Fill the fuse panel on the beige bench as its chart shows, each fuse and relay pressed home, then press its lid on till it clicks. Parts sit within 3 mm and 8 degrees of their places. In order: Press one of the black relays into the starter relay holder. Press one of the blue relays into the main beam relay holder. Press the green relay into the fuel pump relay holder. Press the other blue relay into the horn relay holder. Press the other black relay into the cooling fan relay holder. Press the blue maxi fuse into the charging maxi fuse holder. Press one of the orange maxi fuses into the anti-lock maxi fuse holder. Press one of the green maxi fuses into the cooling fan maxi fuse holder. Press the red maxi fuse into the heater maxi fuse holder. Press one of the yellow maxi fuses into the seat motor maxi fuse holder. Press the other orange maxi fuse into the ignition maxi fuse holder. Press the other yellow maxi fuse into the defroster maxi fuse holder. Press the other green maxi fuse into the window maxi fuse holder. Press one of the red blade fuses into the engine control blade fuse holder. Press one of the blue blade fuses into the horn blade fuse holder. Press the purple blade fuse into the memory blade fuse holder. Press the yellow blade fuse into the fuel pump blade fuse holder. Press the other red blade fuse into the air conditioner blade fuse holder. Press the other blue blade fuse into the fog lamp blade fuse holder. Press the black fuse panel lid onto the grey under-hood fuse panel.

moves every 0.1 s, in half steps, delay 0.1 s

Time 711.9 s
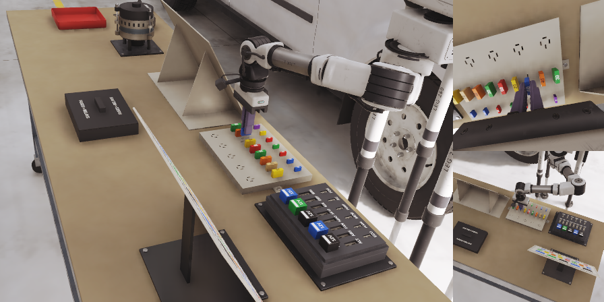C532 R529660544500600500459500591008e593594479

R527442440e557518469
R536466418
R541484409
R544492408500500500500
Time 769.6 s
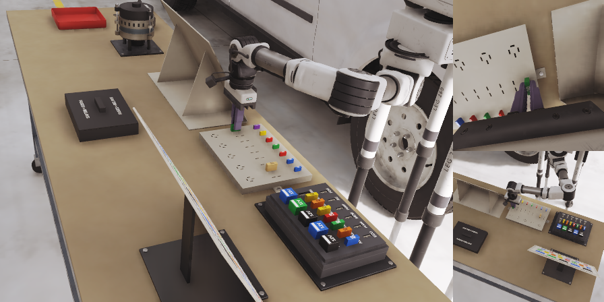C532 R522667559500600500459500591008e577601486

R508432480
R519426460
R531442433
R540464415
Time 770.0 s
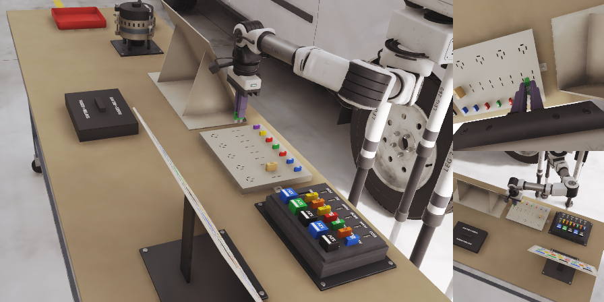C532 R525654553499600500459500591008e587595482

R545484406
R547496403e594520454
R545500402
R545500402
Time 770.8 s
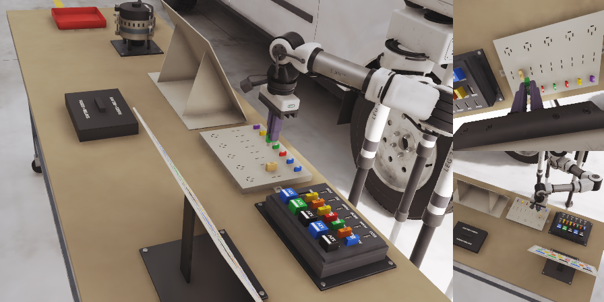C532 R546651507500600500459500591008e628602468

R545500402
R547502403
R545506406
R540514415e554526504
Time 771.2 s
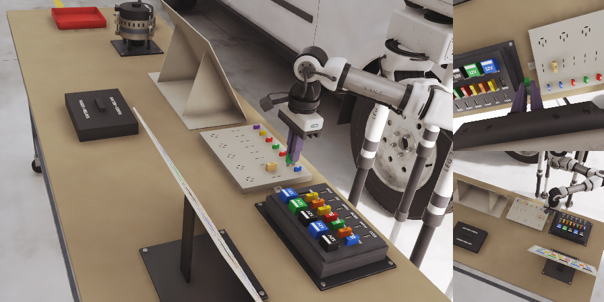C532 R555651489500600500459500591008e644606469

R527526440
R514532469
R504522488
R501506498500500500500
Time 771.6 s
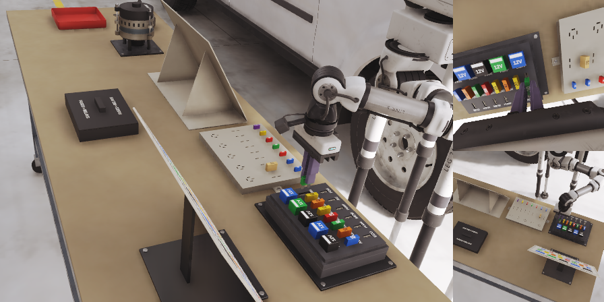C532 R560657477500600500459500591008e650611469

R500500500
R500500500
hold
R499504502
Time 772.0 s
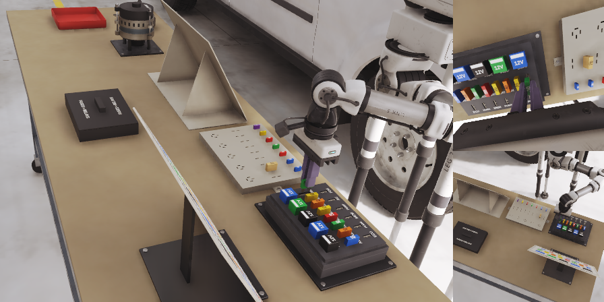C532 R560657477500600500459500591008e650611469

R499508502
R500514500
R500518500
R500520500
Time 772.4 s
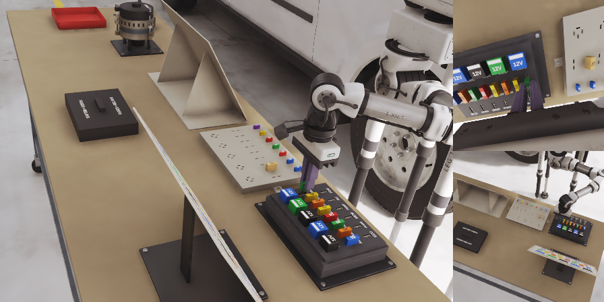C532 R560660477500600500459500591008e650612469

R500522500
R500524500
R500524500
R500522500
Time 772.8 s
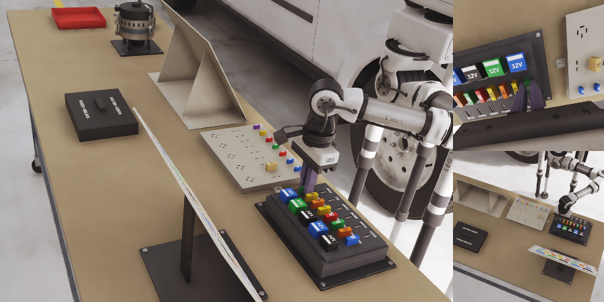C532 R560663477500600500459500591008e650614469

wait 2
R500506500
R500502500501500498510
R500500500501500498506
R500500500500500500500
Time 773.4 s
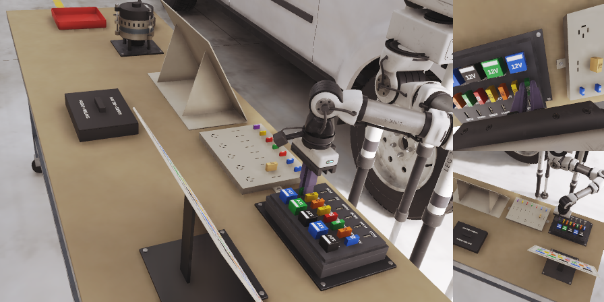C532 R560663477500600500459500591008e650614469

hold
hold
hold
hold
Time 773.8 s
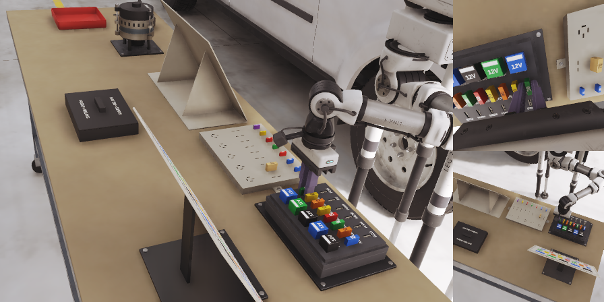C532 R560663477500600500459500591014e650614469

hold
R500480500
R499462506
R494468537
R491486572500500500503
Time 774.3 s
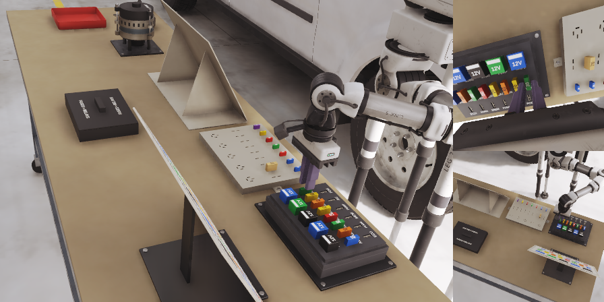C532 R559657481500600500459500591014e649610469

R488496591
R487498597
R486500599e454492494
R487502597
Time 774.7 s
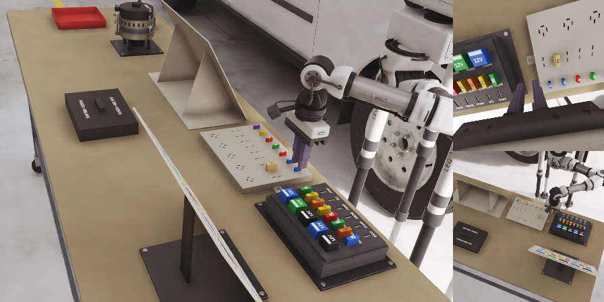C532 R557656502500600499459500591017e641607468

R487504597
R488510595
R489522589
R490532576
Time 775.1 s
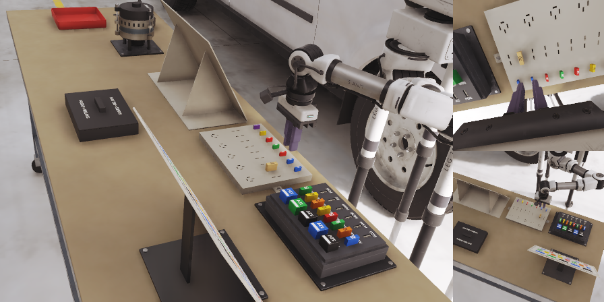C532 R554659522500600500459500591017e627604468

R493538548
R497536523
R500522509
hold
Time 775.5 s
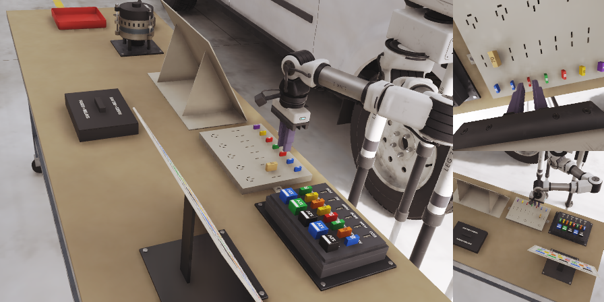C532 R553666529500600500459500591017e621606468

hold
hold
R500510500
R500520500
R500520500
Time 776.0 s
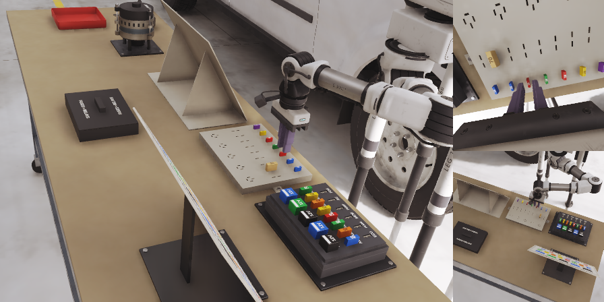C532 R553668529500600500459500591017e620607468

R500514500
R500508500
hold
hold
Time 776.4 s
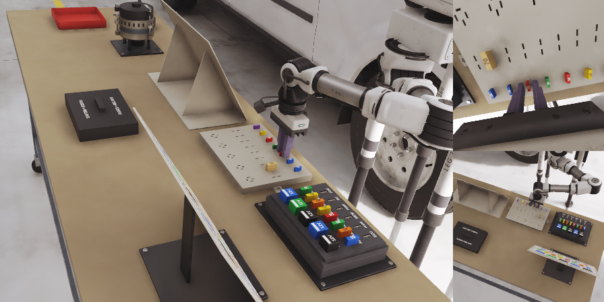C532 R553670529500600500459500591017e620608468

R500500500500500500483
hold
hold
hold
hold
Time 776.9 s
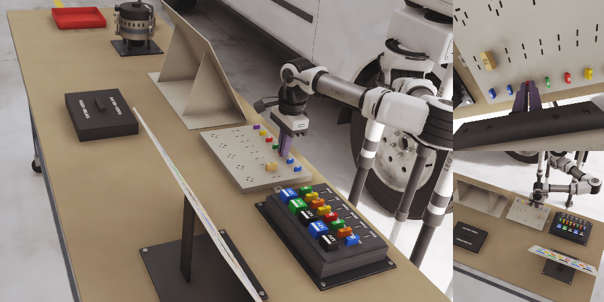C532 R553670529500600500459500591005e620608468

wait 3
R500476500
R502450496
R510436476e530482502
R520436449
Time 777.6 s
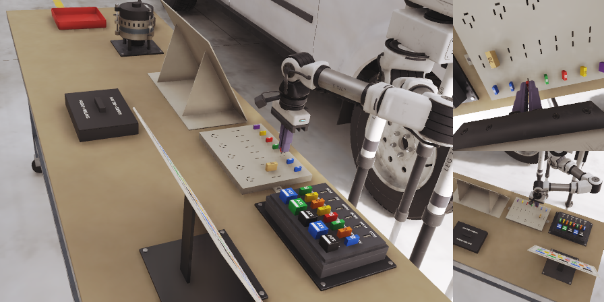C532 R554661527500600500459500591005e623604468

R531454424
R538476407
R540492401
R541500400
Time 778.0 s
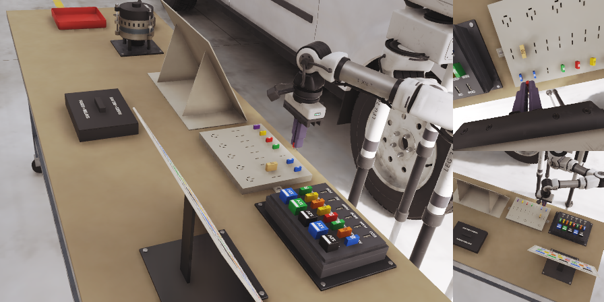C532 R561655508500600501459499591005e643606469

R541502400
R540500399
R541500400e569492523
R541500400e559484524
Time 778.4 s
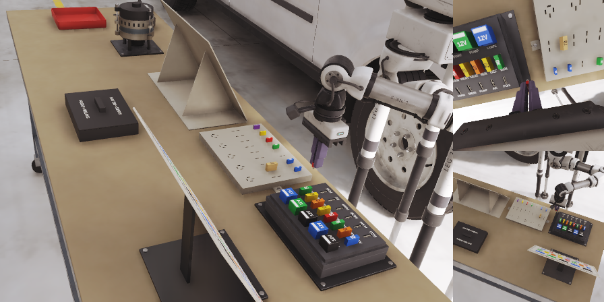C532 R569655489500600501459499591005e660609472

R541500400e551500520
R540500399
R541500400
R540502401
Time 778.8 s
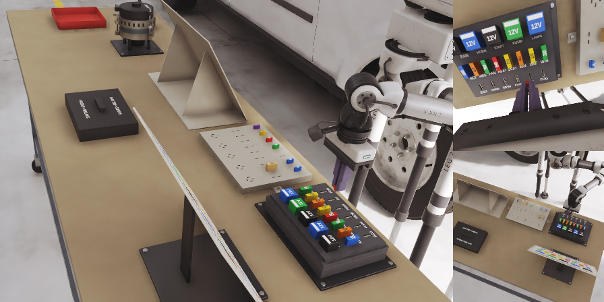C532 R578655467500600501459500591005e669610476

R539504403
R536510410
R525522436
R513530466
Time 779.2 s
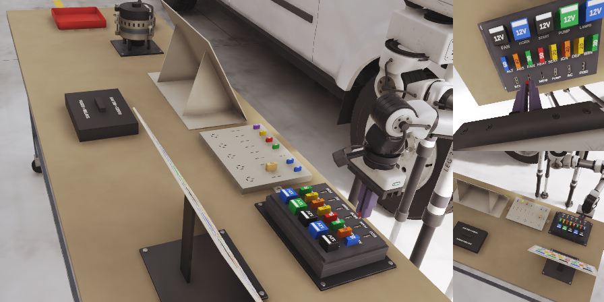C532 R587657446500600501459500591005e671613477

R505520487
hold
hold
hold
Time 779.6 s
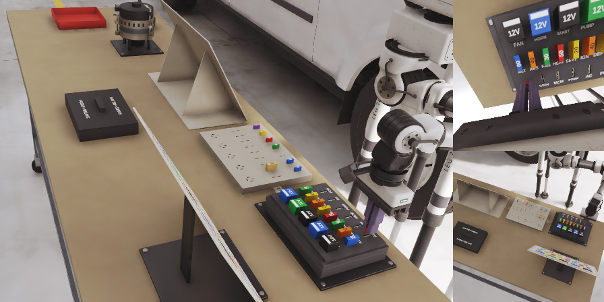C532 R588660444500600500459500591005e672614477

hold
R500504500
R500508500
R500512500
R500512500
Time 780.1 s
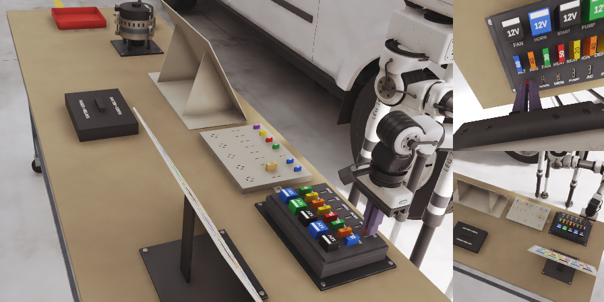C532 R587661444500600500459500591005e672615477

R500512500
R500514500
R500518500
R500520500
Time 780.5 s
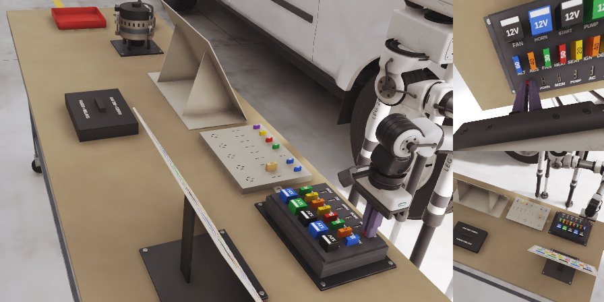C532 R588662444500600499459501591005e672615477

R500518500
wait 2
R500506500
R500502500502500501510
R500500500502500501509
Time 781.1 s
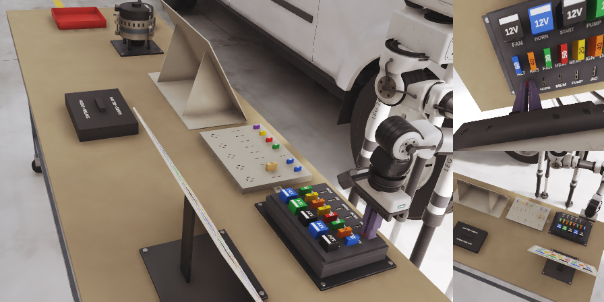C532 R588663444500600500459500591005e672616477

R500500500500500500500
hold
hold
hold
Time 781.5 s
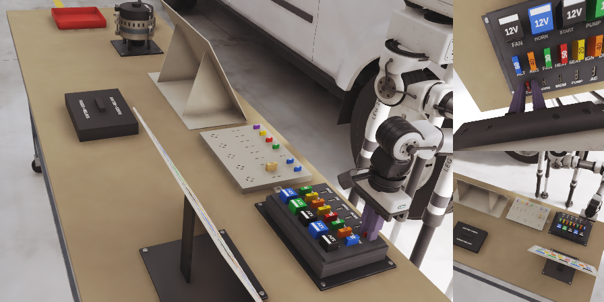C532 R588663444500600500459500591014e672616477

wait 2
R498478504
R494458511500500500503
R481464544
R467484580
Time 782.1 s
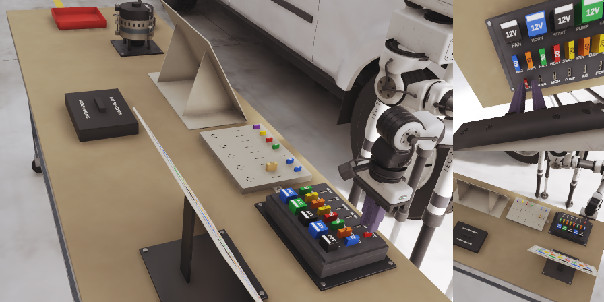C532 R585657451500600500459500591017e671612477

R462496598
R460498601
R460500603e473494488
R460500603e463494485
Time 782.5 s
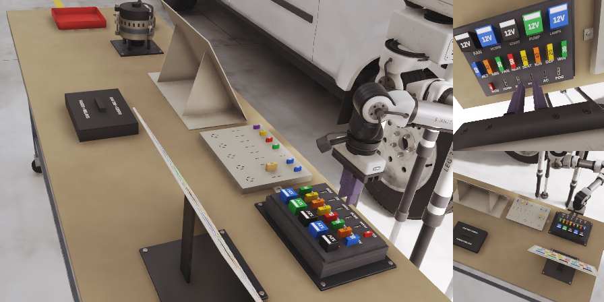C532 R576657473500600500459500591017e668610476

R460500603
R460500603
R458502602
R460506601
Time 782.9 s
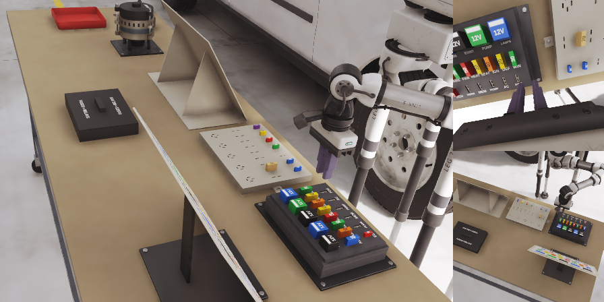C532 R568657493500600500459500591017e657606472

R461518595
R466532586
R477540558
R489540530
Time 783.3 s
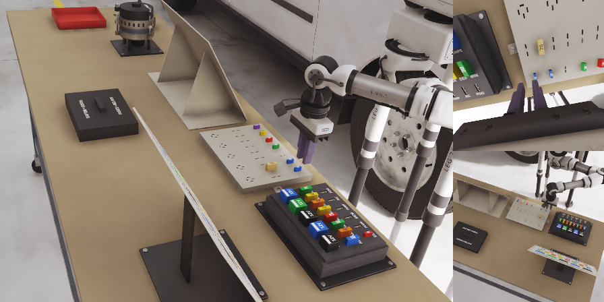C532 R561664511500600500459500591017e642605469

R496524512
R499508502500500500500
hold
hold
R500510500
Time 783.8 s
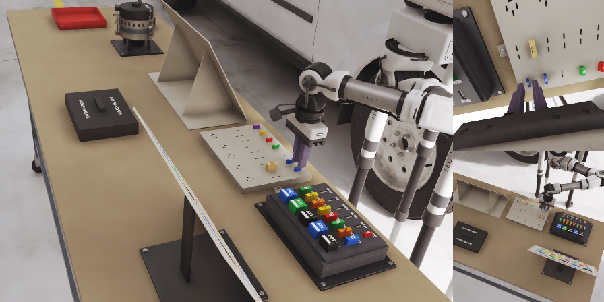C532 R561666512500600500459500591017e641606468

R500520500
R500520500
R500514500
R500508500
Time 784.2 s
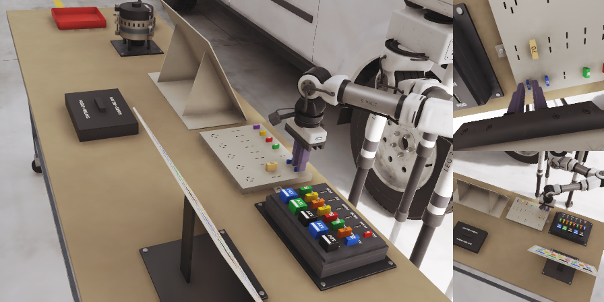C532 R561669512500600500459500591017e641608468

hold
hold
R500500500500500500484
hold
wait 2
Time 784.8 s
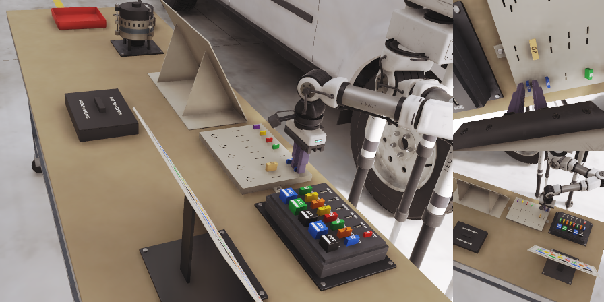C532 R561670512500600500459500591015e641608468

hold
hold
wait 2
R500478500e503500499
R502454496e505490503
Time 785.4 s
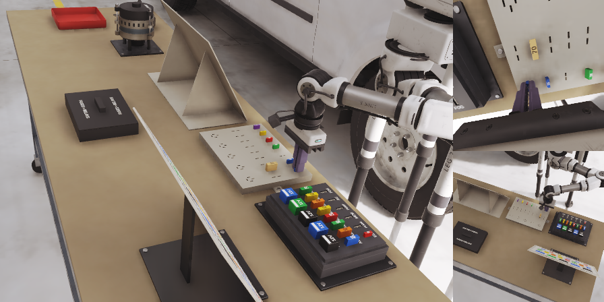C532 R561670512500600500459500591005e641608468

R509438478e523478508
R516434456
R527452431
R535474412
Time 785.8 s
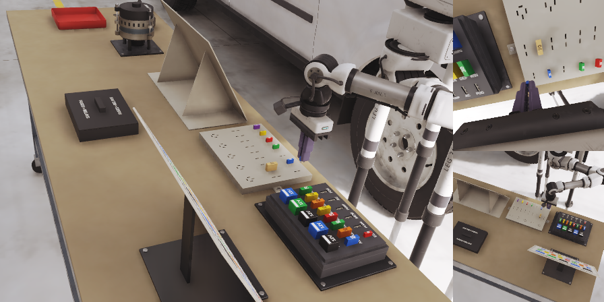C532 R564656503500600500459500591005e649604470

R537490404
R538498402
R539502401
R538500402
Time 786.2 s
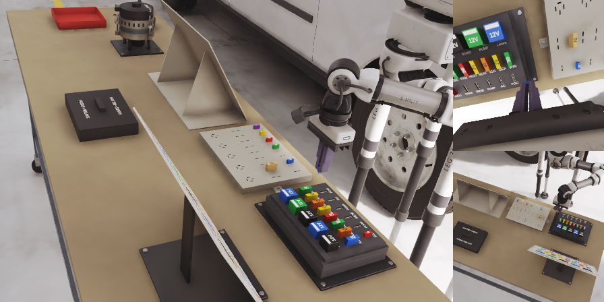C532 R572654484500600500459500591005e663608474

R538500402
R538502402
R536506406
R532510413
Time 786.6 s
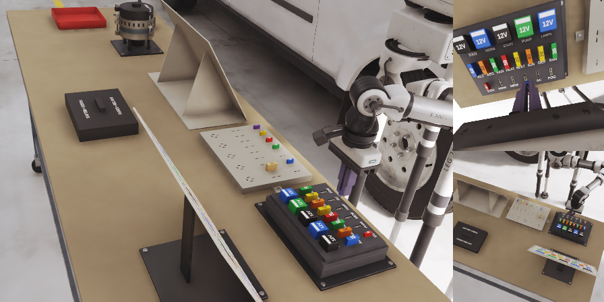C532 R580655463500600500459500591005e669611476

R524520438
R512528468
R504520488
hold
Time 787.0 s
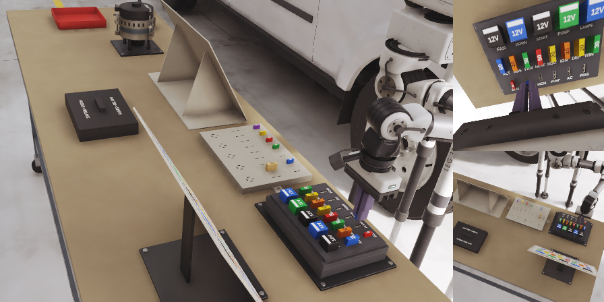C532 R584659451501600500459500591005e671613477

hold
R500500500
hold
R500504500
R500508500
